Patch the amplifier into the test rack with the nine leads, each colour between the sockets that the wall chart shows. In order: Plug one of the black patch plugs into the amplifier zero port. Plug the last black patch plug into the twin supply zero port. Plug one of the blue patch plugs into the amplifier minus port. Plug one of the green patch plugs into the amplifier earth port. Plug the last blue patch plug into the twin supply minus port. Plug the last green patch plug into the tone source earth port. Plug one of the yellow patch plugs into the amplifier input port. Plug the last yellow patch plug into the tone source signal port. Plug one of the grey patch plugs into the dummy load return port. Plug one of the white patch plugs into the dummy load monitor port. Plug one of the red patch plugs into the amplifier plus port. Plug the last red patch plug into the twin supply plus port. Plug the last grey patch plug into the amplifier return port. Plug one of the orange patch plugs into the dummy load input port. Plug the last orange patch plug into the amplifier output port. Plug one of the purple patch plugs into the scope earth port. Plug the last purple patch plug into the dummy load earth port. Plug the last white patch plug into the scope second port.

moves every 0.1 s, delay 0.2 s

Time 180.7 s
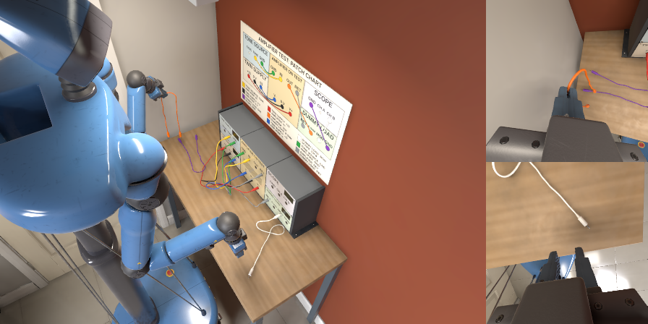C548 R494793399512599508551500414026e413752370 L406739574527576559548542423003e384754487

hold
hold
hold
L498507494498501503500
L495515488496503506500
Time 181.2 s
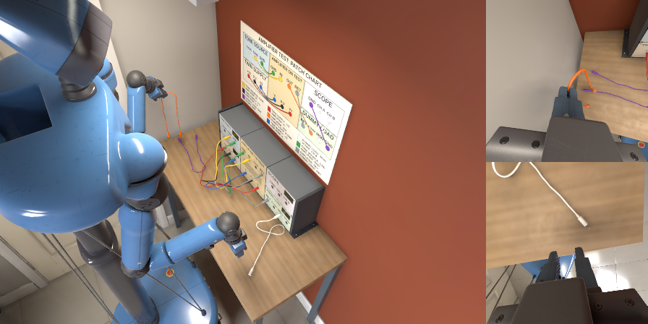C548 R494793399512599508551500414026e413752370 L406739574527576559548542423003e384754487

L494521482495505509500
L494525477494506511500
L496527474493507512500
L499527473493507512500
L502527471493506511500
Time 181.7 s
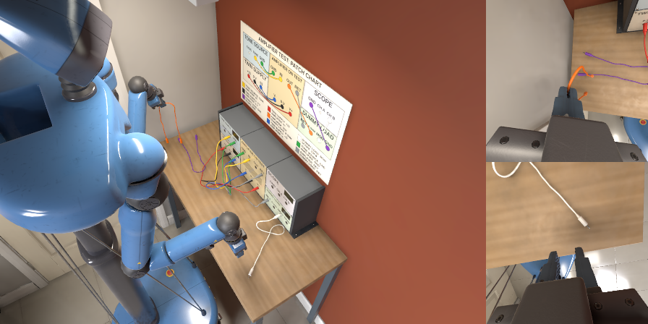C548 R494793399512599508551500414026e413752370 L404750565520584550535542416003e384755480

L505527469493506510500
L509526468493506508500
L512525467493506507500
L514524466493506507500
L516523465493506507500
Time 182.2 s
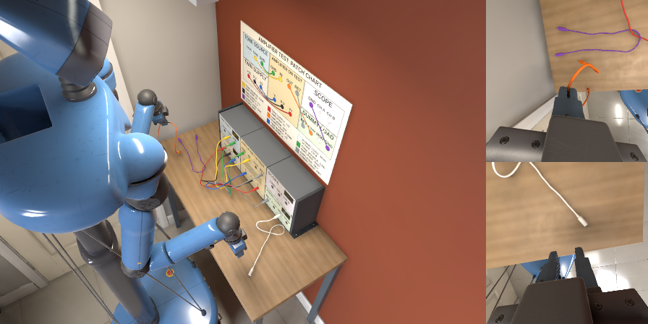C548 R494793399512599508551500414026e413752370 L406765549508593537517535408003e381756466

L518521464494506505500
L520520463494506504500
L521518462495506503500
L522516461495506502500
L523515461495506501500
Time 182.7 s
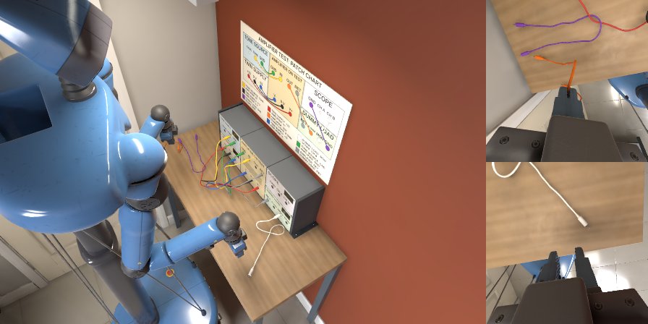C548 R494793399512599508551500414026e413752370 L416777529500597526502526403003e372754457

R501500499 L524514461496505500500
R505500492 L525513460496504499500
R511500485 L526513460496503499500
R514500481 L527513460496501499500
R515500480 L527512459496500499500
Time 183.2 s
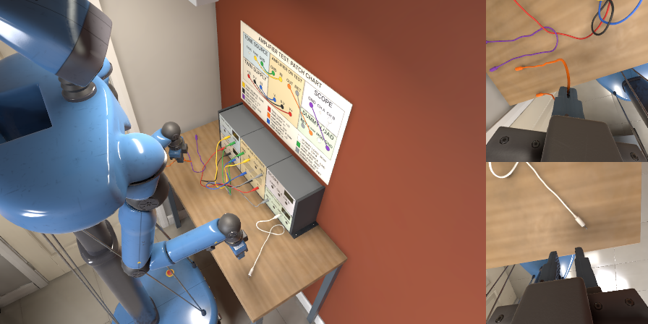C548 R495793398512599508552500414026e413752371 L427784509500598520493520402003e362753458

R516500480 L527512459496499500500
R516499480 L527512460495498500500
R516499480500499500500 L528512461495497499500
R515500481 L528513461495496499500
R514500482 L528513461495495500500
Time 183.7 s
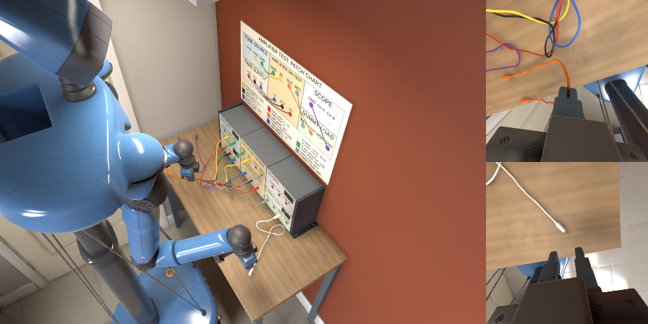C548 R504792386512599508552501414026e419754377 L442792485500599514494513401003e364754468

R512500484499500500500 L528513461495495500500
R508500491 L528514463494494499500
L529515464494493499500
L529515464493493499500
L529515465493492499500
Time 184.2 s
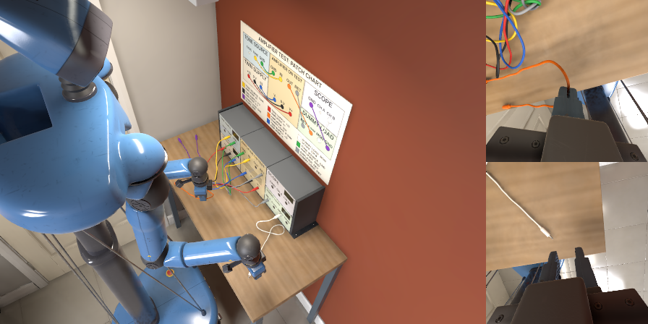C548 R510793378512599508552501415026e426755379 L455799466499600506502506400003e378756471

L529515466493492499500
L529515468492492499500
L530515469492491499500
L530514471492491499500
L530514472492492499500
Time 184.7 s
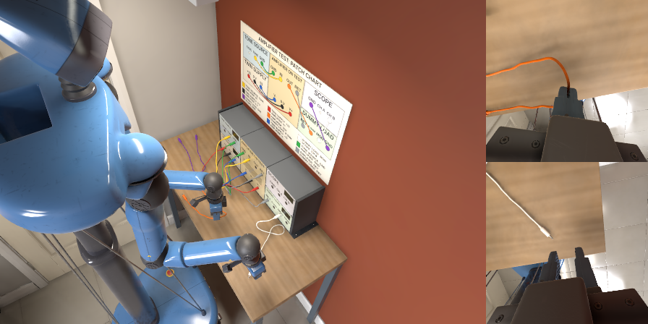C548 R510793378512599507552500415026e426755379 L472809445499600493518493402003e393755468

L530514473491492499500
L531513474491492499500
L531513475491492499500
L530513476491492498500
L529513477491492498500
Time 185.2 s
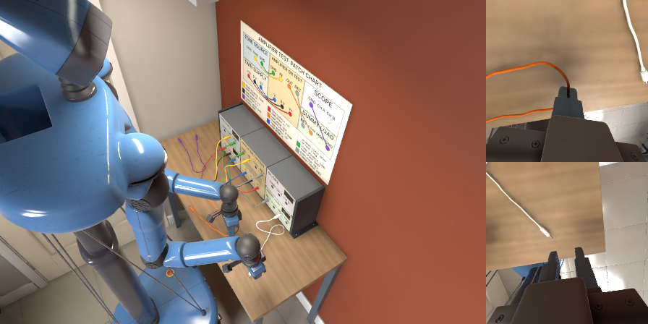C548 R510793378512599507552500415026e426755379 L488817430502598478533479408003e408752463

L525510481492494499500
L519507486494496499523
L510503493
L503500498499499499500
hold
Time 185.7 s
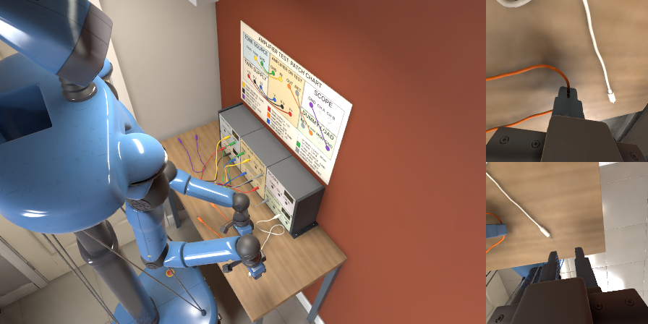C548 R510793378512599507552500415026e426755379 L500823419506594466542467416003e422746460

hold
hold
L500498501
L499490503502499499500
L498479505504499499500
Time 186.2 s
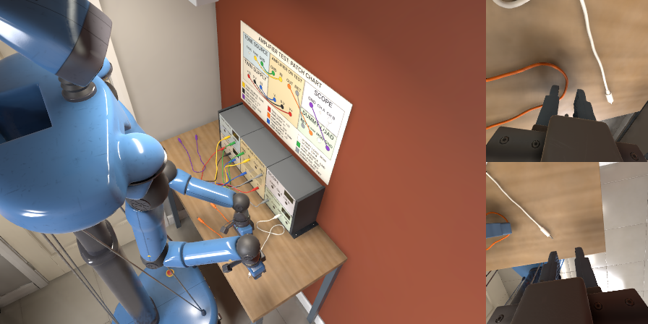C548 R510793378512599507552500415026e426755379 L500823419507594465542466416026e422746459

L497469506505499498500
L497465507505499498500
L497469506505499498500
L498478504504499499500
L499489502
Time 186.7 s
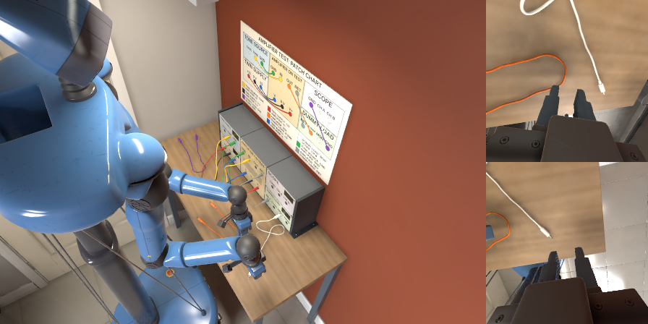C548 R510793378512599507552500415026e426755379 L499809422511596473543471415026e417748460

L500497501
L500500501500500500500
L500500500
R499499501500499500504 L498499501
R494500507500495500500 L492498509501500500500
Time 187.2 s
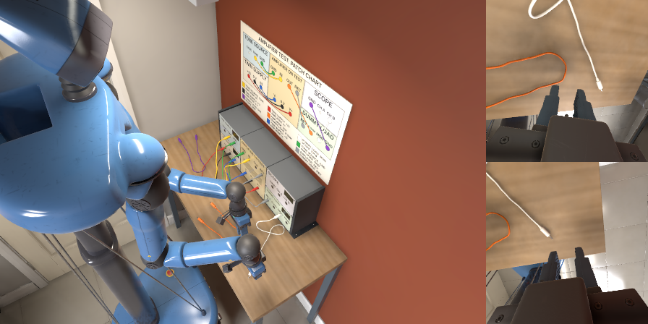C548 R510793378512599507552500415026e426755379 L499805423512596475543473414026e415749460

R488502514500490501500 L484498519502499500500
R482503523499483501500 L474496530503499500500
R477504529499478501500 L467494539504498500500
R475504532499476501500 L463494543504498500500
R474504533499475501500 L462494545505498500500
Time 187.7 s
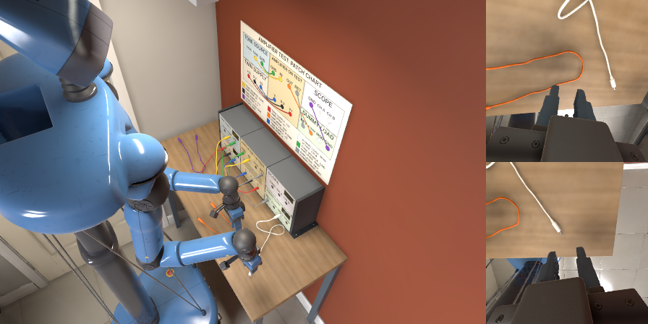C548 R505794384509599508565500424030e422754378 L492804431512597478544475414026e408752464

R474504534499475501500 L462494545505498501500
R474505534500475501500 L462494545505499501500
R474505533501475500500 L462495545505499501500
R475505534503475500500 L461494546505498501500
R474505535504475500500 L461494546505498500500
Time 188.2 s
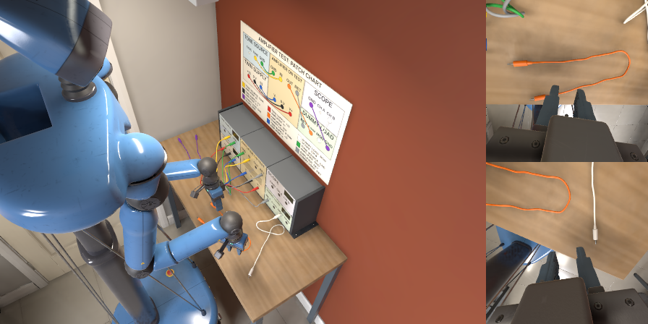C548 R491796403504600509592500462030e416753370 L472800456513598487547482414026e386756470

R474505535505475500500 L461494546505498500500
R474504535507475500500 L462494546506499501500
R474504534508476501500 L462494546506499501500
R474505534509476502500 L462494546505498501500
R474505535509476504500 L462494545505498501500
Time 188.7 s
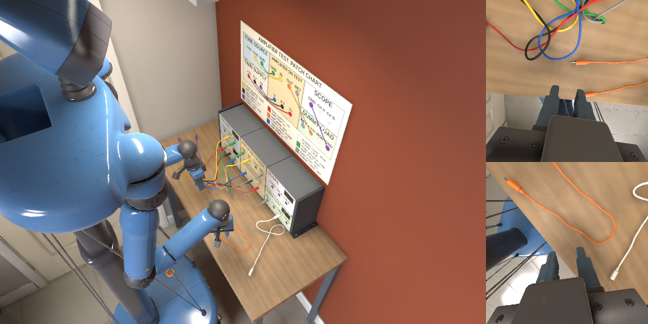C548 R476799424498598518599500513030e418752361 L449796483512599497550491414026e367754467

R474504535510476505500 L464494544506499501500
R474504535511476506500 L467495541505499501500
R474504534510476507500 L474496532504499501500
R474505532509477507500 L482498522503499501500
R477512529508479507500 L491499512
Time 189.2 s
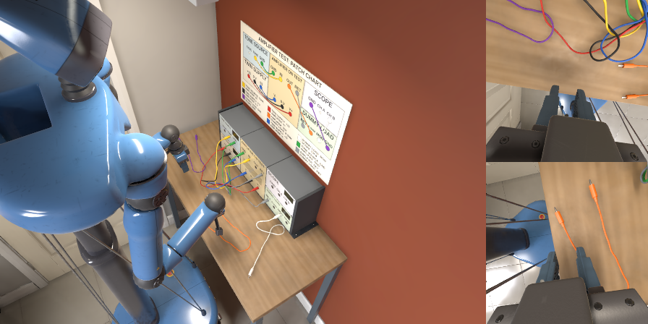C548 R461802442479593530583501556030e424753361 L429793506512599505552498415026e362752455

R481520524507483507500 L497499504501500500500
R488523514504490504500
R496521506502496502500
R499513502
hold
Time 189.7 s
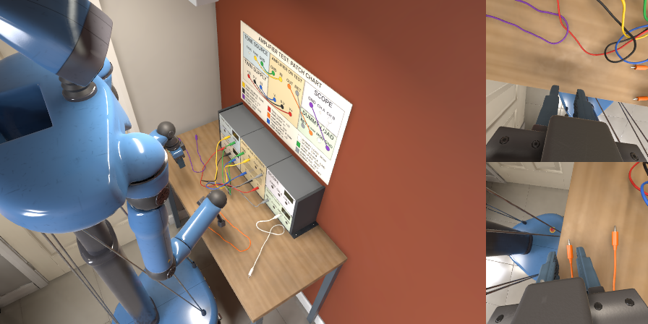C548 R451811454461587530562501578030e432755368 L426792511511599507553500415026e363752452

hold
hold
R500507501500503500492
R500515501500506500500
R499520501500507499500 L500500500
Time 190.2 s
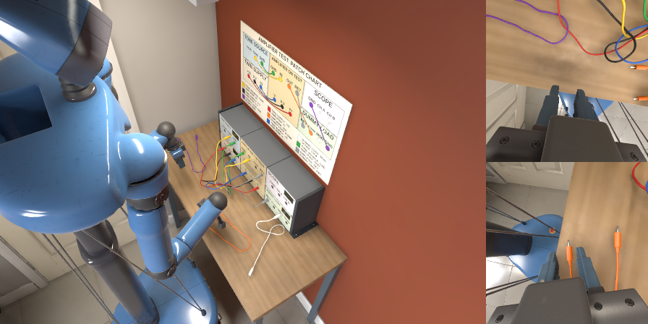C548 R451813455461586531562500578030e432755369 L426792511511599507553500415026e363752452

R499521501500506499500
R500519501500504500500
R501515500
R501508500
hold
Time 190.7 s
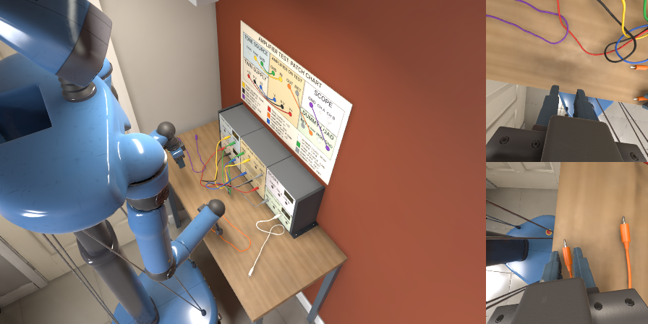C548 R451823455464587534569500572022e432755368 L426792511511599507553500415026e363752452

hold
R500499500500500500478
hold
R500500500
hold
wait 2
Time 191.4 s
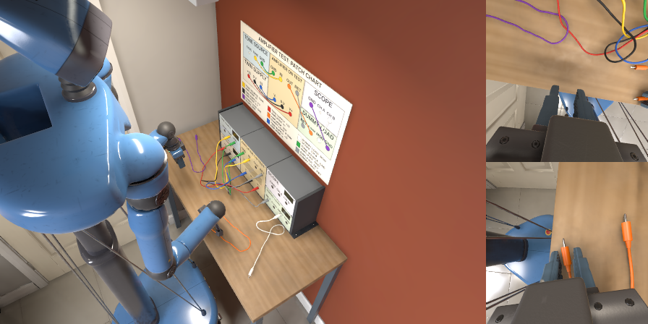C548 R451825455464587535570500572015e432755369 L426792511511599507553500415026e363752452

hold
hold
R501487500500501500500
R503475500500503500500
R511470502500512500500
R521469503500520500500
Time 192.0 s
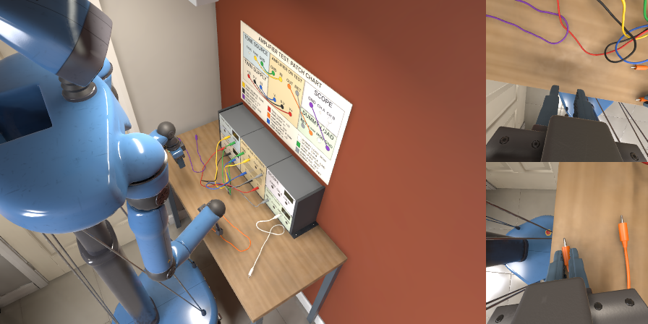C548 R452822455465587535571500571011e432755368 L426792511511599507553500415026e363752452

R526470503500525500500
R529473504500528500500
R532477503500529500500
R534482501500529500500
R536487500500530499500
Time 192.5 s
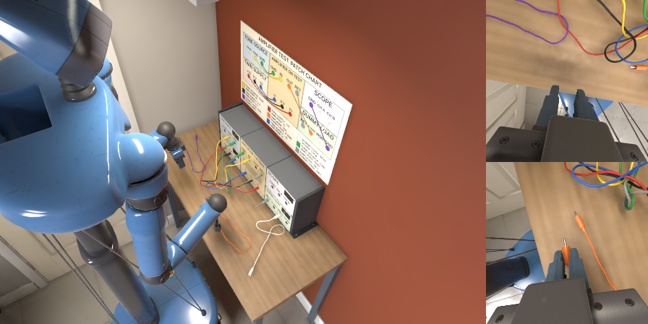C548 R463807456480587546592500540011e428754365 L426792511511599507553500415026e363752452

R537492498500530499500
R538496497500530500500
R539499496500530500500
R539500495500529499500
R539500495500529499500
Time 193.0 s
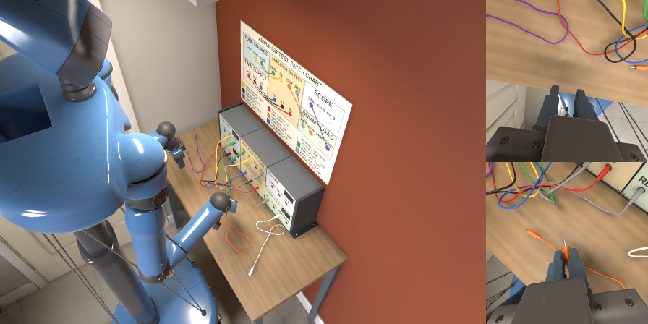C548 R485801455510587549598501479011e427754365 L426792511511599507553500415026e363752452

R539502496500530500500
R537506496500529500500
R535512499500527500500
R532518502500525500500
R529522506500519500500
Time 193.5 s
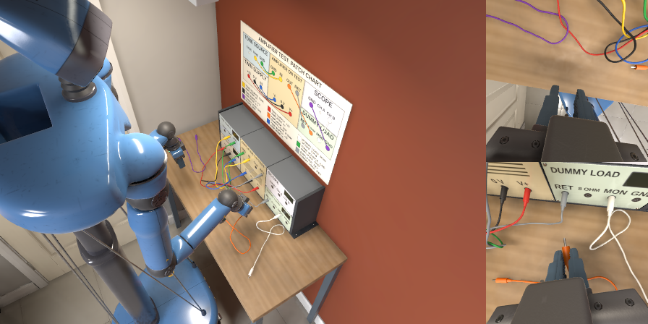C548 R506803453534587536572500431011e432755371 L426792511511599507553500415026e363752452

R526523509499512500500
R523518511499506500500
R519511511
R511504506
hold
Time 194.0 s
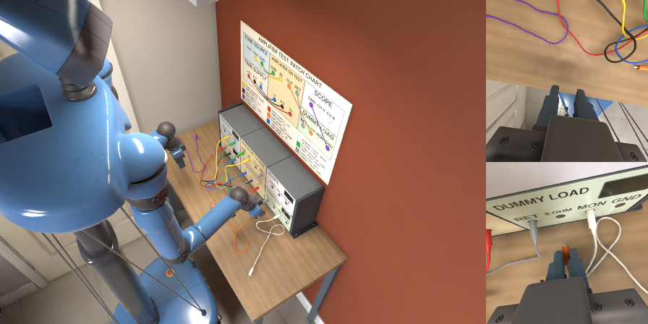C548 R521814457542587525552500415011e442756382 L426792511511599507553500415026e363752452

hold
hold
R499500500
hold
R500501501
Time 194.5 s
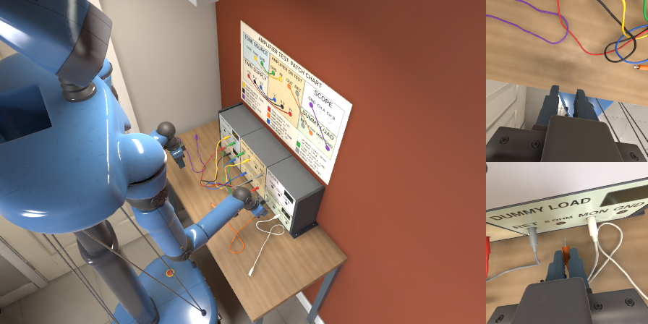C548 R523814458542587526552500415011e444755385 L426792511511599507553500415026e363752452

hold
hold
hold
R505500503501501500500
R511500507
R512500508
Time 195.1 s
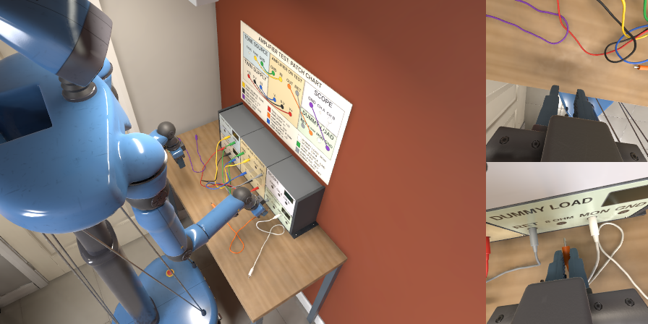C548 R523815458542587526552500415011e444755385 L426792511511599507553500415026e363752452

R510499507
R509499506
R510499505
R510499506
R513499508
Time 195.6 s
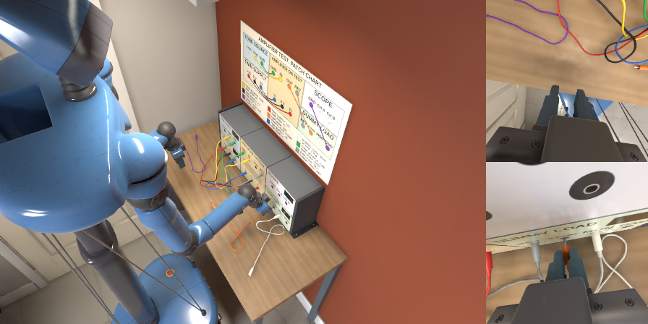C548 R528815462542587526552500414011e448754389 L426792511511599507553500415026e363752452

R516499510
R520499512
R520499512
R514500508502500497500
R507500504
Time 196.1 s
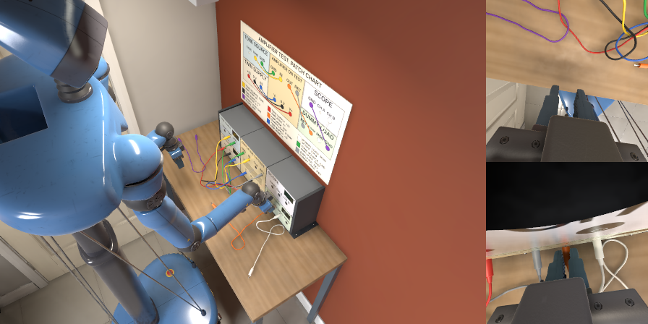C548 R531815463540588525552500414012e453753393 L425792510512599507553500415026e363752452

R500500500
R499500499
hold
hold
hold
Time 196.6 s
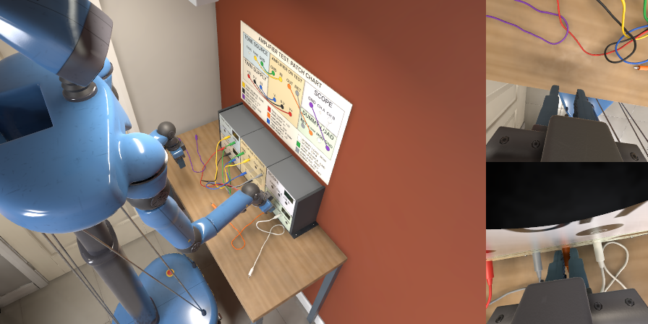C548 R531815463542587526552501415011e451754391 L426793511511599507553500415026e364752452

hold
hold
R500500500500500500512
hold
hold
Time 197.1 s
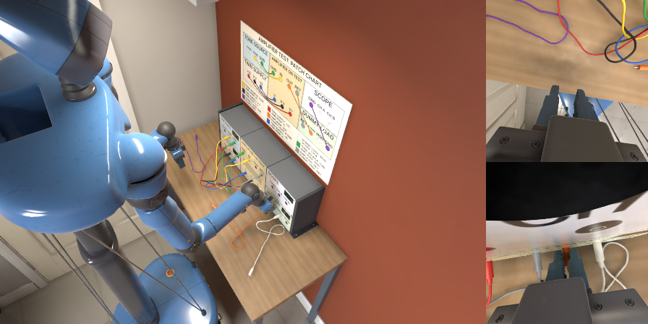C548 R531815463543587526552501415011e451754391 L426792511511599507553500415026e363752452

hold
hold
hold
R499500500500500500503
hold
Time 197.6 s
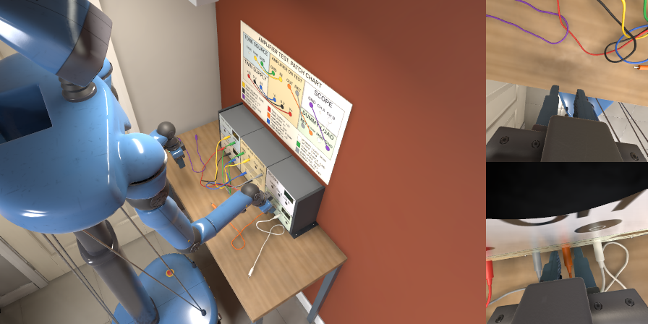C548 R531815463543587526552501414023e451754391 L426792511511599507553500415026e363752452

R495497496
R487492491
R477487486
R468484480
R461483475
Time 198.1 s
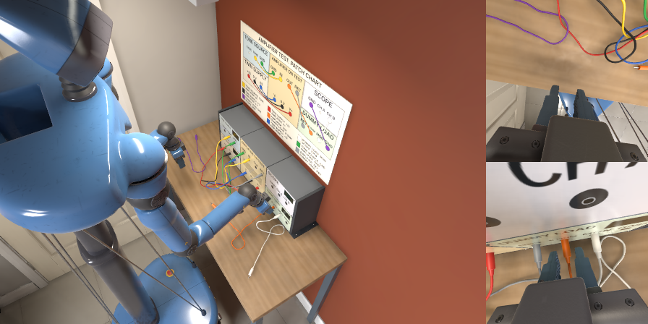C548 R527812461542587526552501415026e448755389 L426793511511599507553500415026e363752452

R455483472
R453485476500496500500
R453488483499488501500
R457492494499480501504
R463497505499474501500
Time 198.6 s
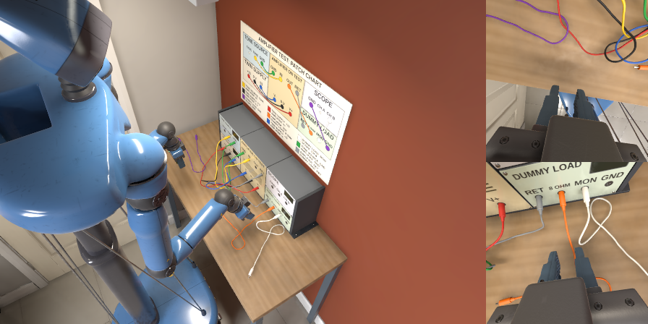C548 R506804449542586527554500416026e432755371 L426792511511599507553500415026e363752452

R468500512498471502500
R469500513498470502500
R470500514499469501500
R471500515498469501500
R475500516498469501500
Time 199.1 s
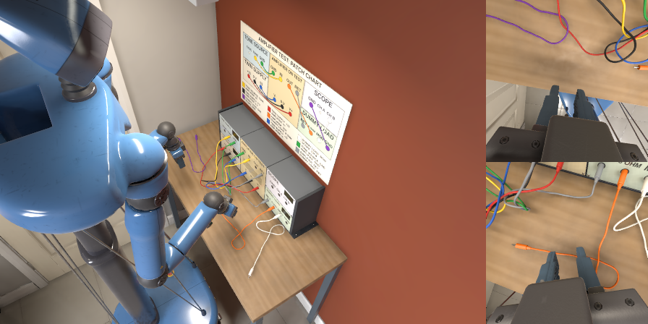C548 R484802452521588542589500455030e427754362 L426792511511599507553500415026e363752452

R477501517498469501500
R481501519498468501500
R484501521498468500500
R486502521498469500500
R487502521498469500500
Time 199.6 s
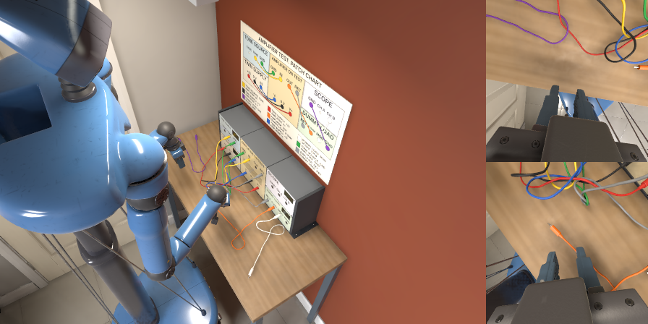C548 R472802462494590543599500513030e431755368 L426792511511599507553500415026e363752452

R489506520498470499500 L500500500
R491515518498474499500
R494521513499482499500
R497522506500491500500
R499517501
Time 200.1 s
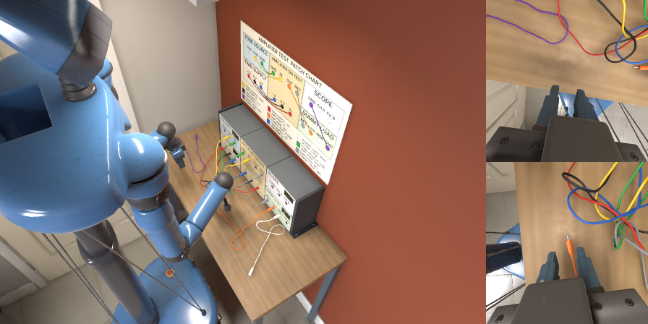C548 R466808473475592531578501562030e441756384 L426793511511599507553500415026e363752452

R500508499
hold
hold
hold
hold
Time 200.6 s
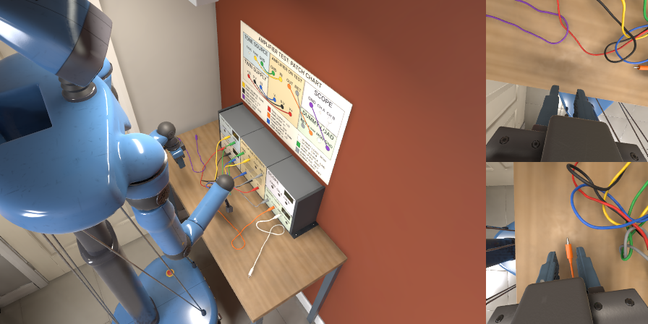C548 R465813473473592530575501566030e442755386 L426792511511599507553500415026e363752452

hold
hold
R500499499
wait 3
R500508501500501499492
R500517502
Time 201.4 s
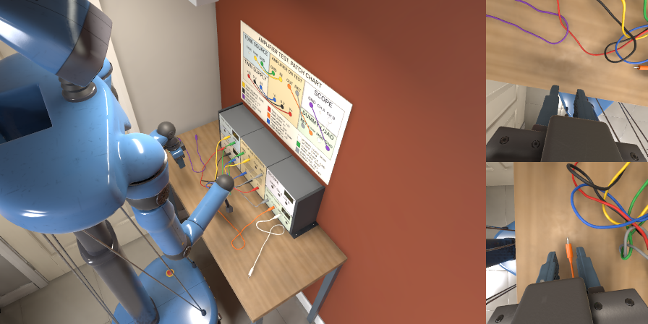C548 R465813473473592530575501566030e442755386 L426792511511599507553500415026e363752452

R500521502500501499500
R500522501500502499500
R500519500
R500514500
R500507500
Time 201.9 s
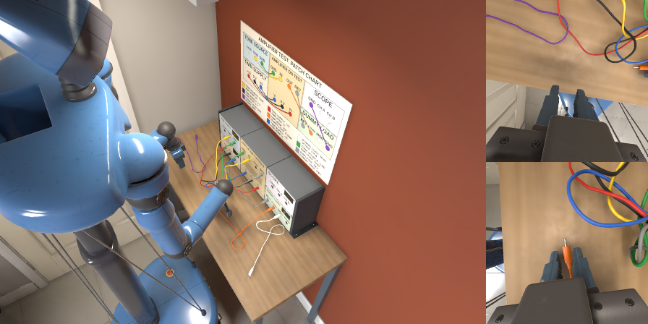C548 R465823474476592530577500564022e443755387 L426793511511599507553500415026e363752452

R500502500
hold
R500500500500500500478
hold
hold
R500499500
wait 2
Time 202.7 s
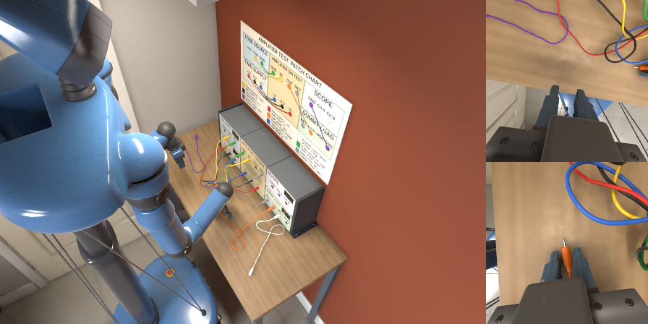C548 R465826474476592530577499564021e443755387 L426793511511599507553500415026e363752452

hold
hold
R501488500
R501476500500502500500
R503467499500509500500
R505461498500515500500
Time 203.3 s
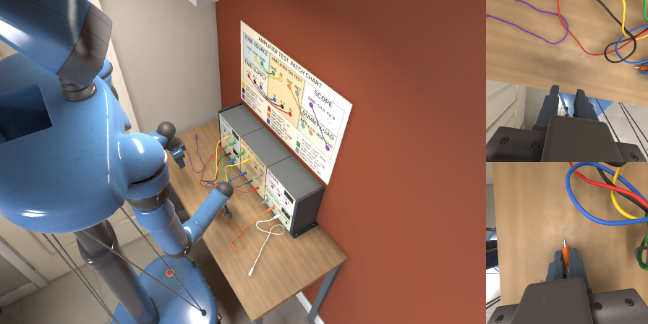C548 R465825474476592530577500564011e443755387 L426793511511599507553500415026e363752452

R508459498500520500500
R510460498499523500500
R512464500499525500500
R514467503500527500500
R516472506500528500500
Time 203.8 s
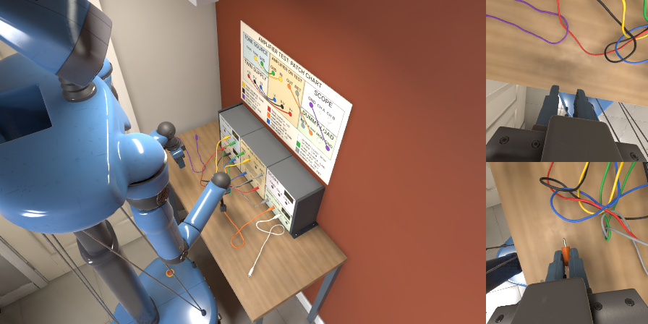C548 R469803473486592536592499538011e440756382 L426792511511599507553500415026e363752452

R518475509500529500500
R518477510500530500500
R518477509500530500500
R519477508500530500500
R519479509500530500500
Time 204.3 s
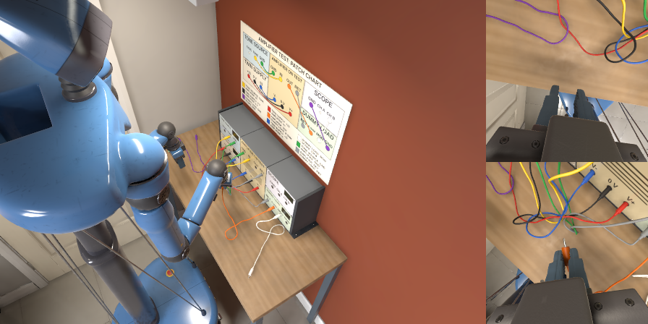C548 R478788476506592538599499485011e441755385 L426792511511599507553500415026e363752452

R519484512500530500500
R520490515500529500500
R521496517500527500500
R521502517501524500500
R521509517501518500500
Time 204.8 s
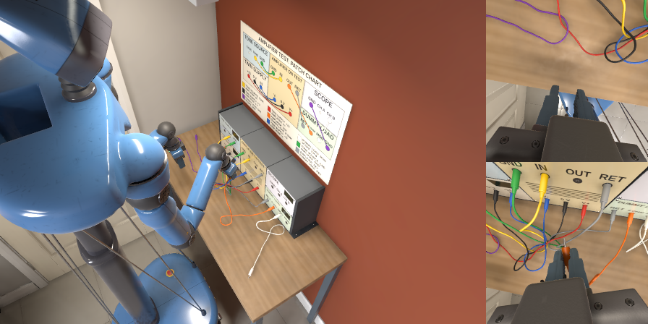C548 R489778482525592528575500434011e446753397 L426792511511599507553500415026e363752452

R522514517500512500500
R521513514
R518509511
R510504506
hold
